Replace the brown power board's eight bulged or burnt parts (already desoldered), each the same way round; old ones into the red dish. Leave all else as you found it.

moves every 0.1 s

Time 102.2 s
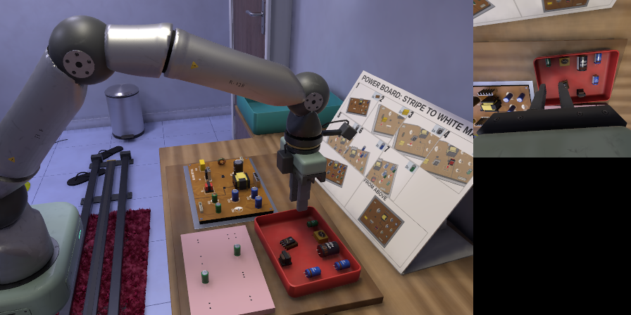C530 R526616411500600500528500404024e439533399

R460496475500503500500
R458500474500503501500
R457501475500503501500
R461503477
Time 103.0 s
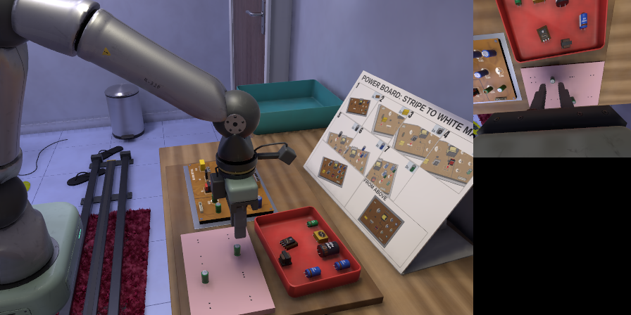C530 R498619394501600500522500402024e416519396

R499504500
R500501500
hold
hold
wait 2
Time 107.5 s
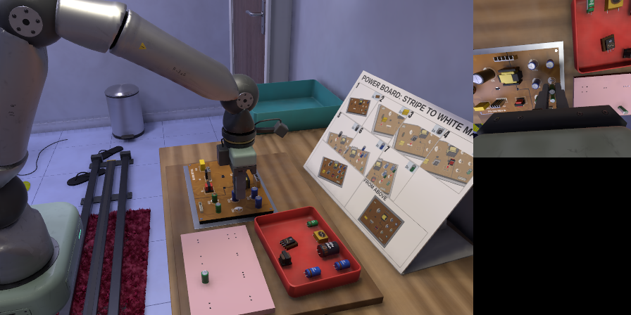C530 R498623429500600500522500402012e422522405

R500514500
R500511500
R500507500
R500504500
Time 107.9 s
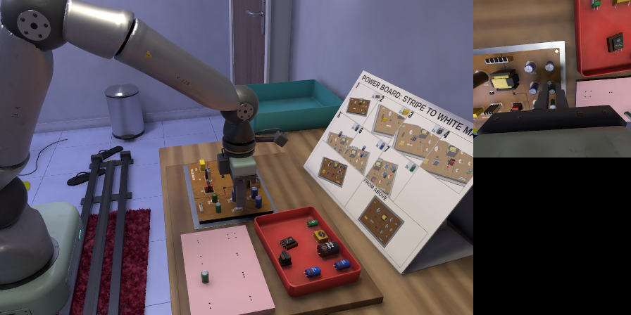C530 R498628429500600500522500402012e425523405

R500502500
hold
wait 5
R500501500
R499502500
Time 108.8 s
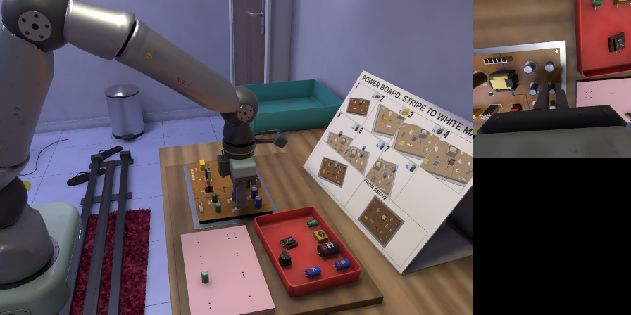C530 R498629429500600500522500402012e425523405

R499503500
R500504500
R500504500
R500504500
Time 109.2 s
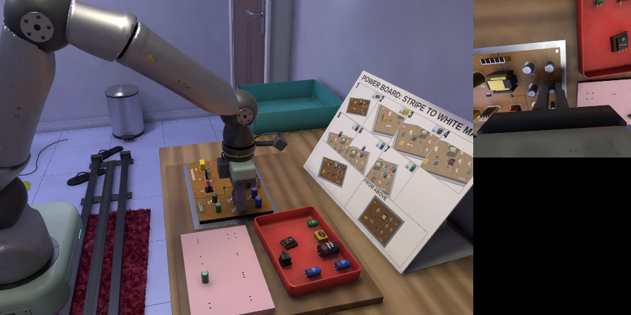C530 R498630429500600500522500402012e425524405

hold
hold
hold
R500500500500500500512
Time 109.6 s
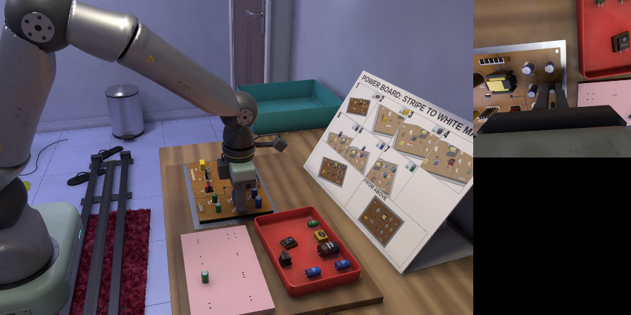C530 R498631429500600500522500402012e426524405

hold
hold
hold
R500498500
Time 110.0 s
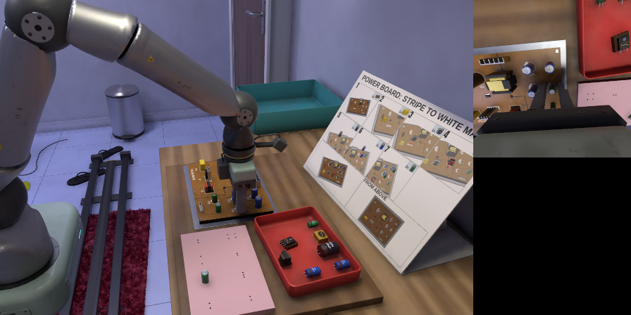C530 R498631429500600500522500402024e426524405

R500492500
R499484500
R499475501
R493472504
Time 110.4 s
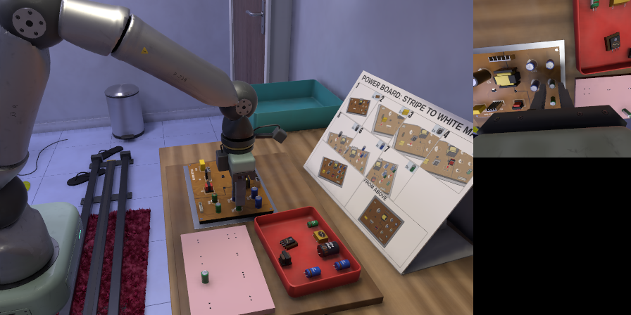C530 R498626429500600500522500402024e422522405

R482474510
R474483514
R472496515
R477505512
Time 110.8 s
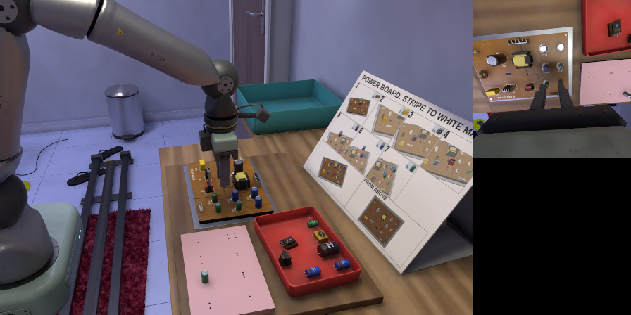C530 R488617435500600500522500402024e412517407

R486509508500500500500
R495508503
hold
hold
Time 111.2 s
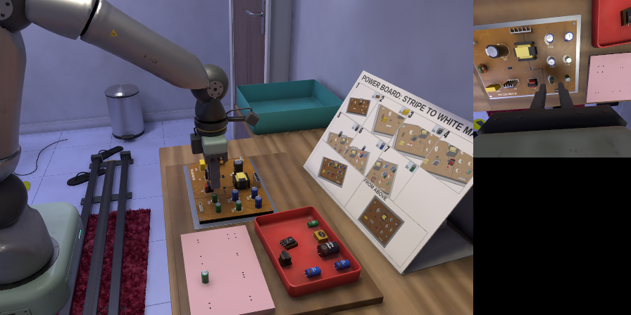C530 R484620437500600500522500402024e410517408

R500500500
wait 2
R500505500
R500511500
R500516501
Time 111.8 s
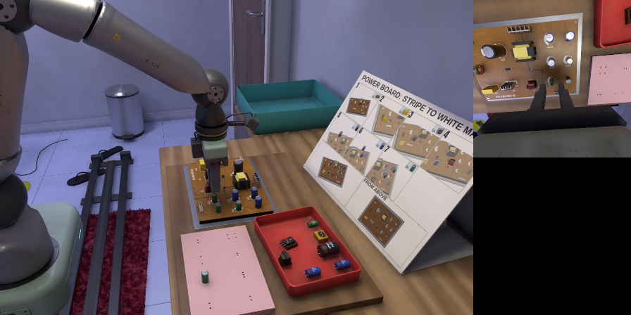C530 R484622437500600500522500402024e412517408

R500519501
R500518500
R500513500
R500508500
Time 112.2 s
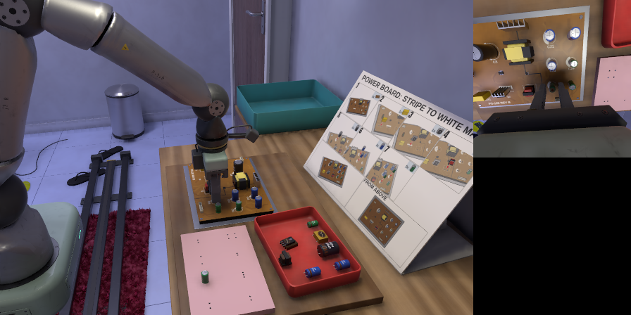C530 R484629437500600500522500402024e416519408

R500505500
R500503500
hold
hold
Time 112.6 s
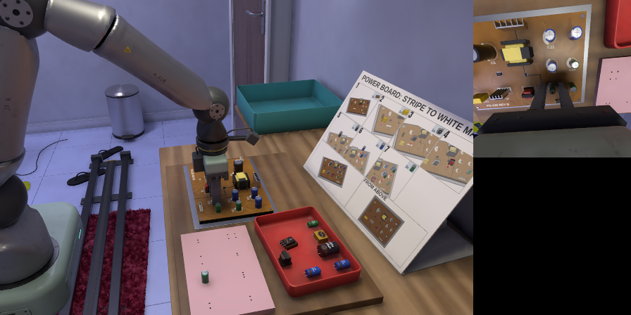C530 R484631437500600500522500402024e417519408

R499499499500500500486
hold
R500500500
hold
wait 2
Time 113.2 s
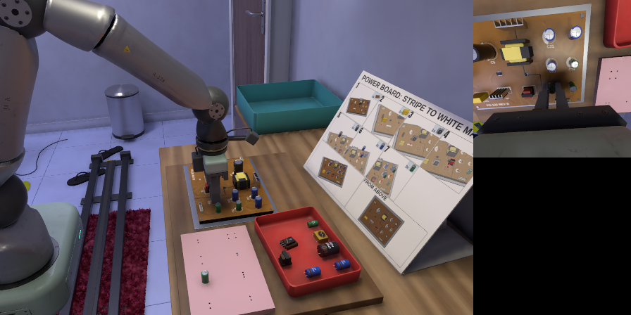C530 R484631437500600500522500402012e416519408

R500493500
R500485500
R501474499
R504467497
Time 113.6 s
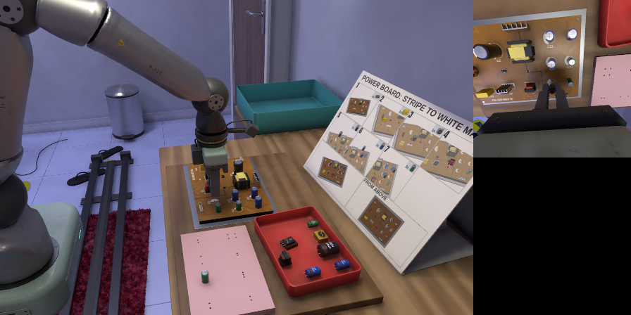C530 R484624437500600500522500402012e413518408

R514470489500499500500
R526479480500498500500
R534491473500498500500e521508487
R538500470500498500500e528512485
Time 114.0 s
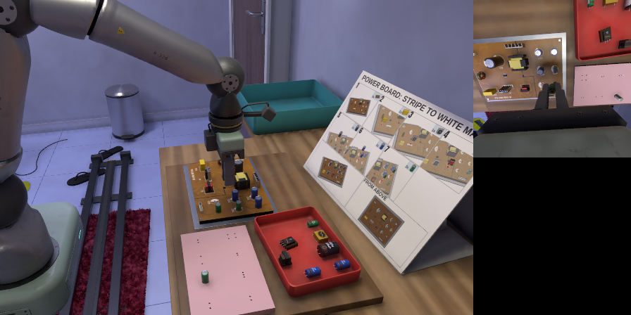C530 R494614429500600500524500403012e415519405

R540504468500497500500e530514487
R539505469500497500500e530516489
R536510472500498500500
R530517476500498500500
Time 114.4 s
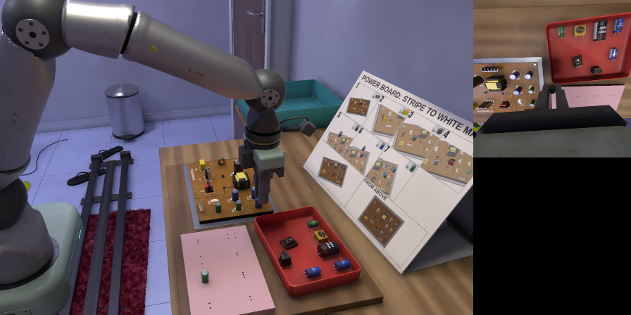C530 R511617415499600500528500404012e429526399

R519524484
R510528493500499499500
R503524498
R500518499
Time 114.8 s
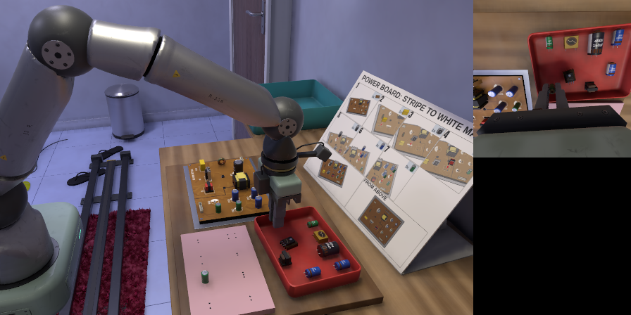C530 R517628411500600500530500405012e436531397

R500511500
R500505500
hold
R500500500
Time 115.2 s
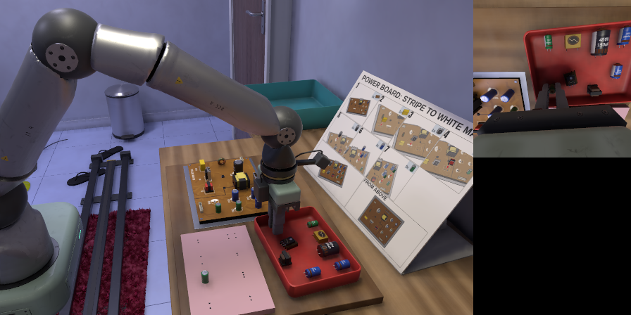C530 R517631411500600500530500405012e437532397

hold
hold
R500500500500500500512
hold
hold
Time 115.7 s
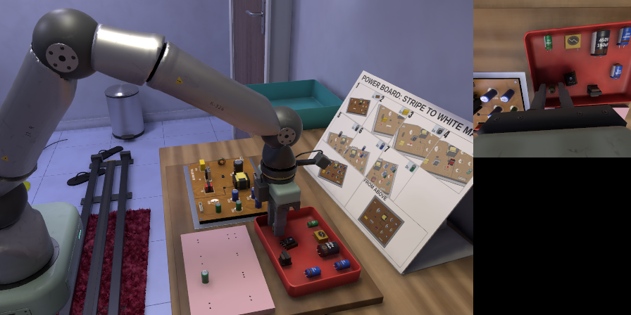C530 R517631411500600500530500405024e437532397

hold
R500499501
R500492500
R499483500
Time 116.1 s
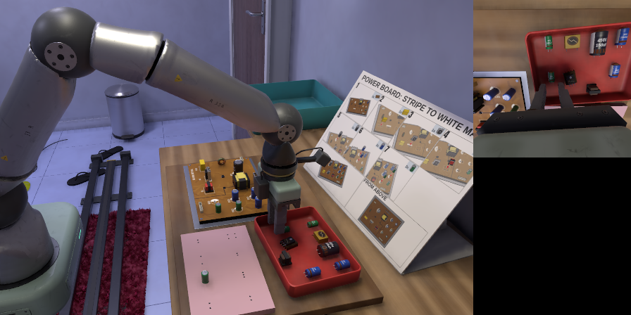C530 R517629411500600500530500404024e437531397

R498472498
R495465495500501500500
R484470483
R472481472500502500500
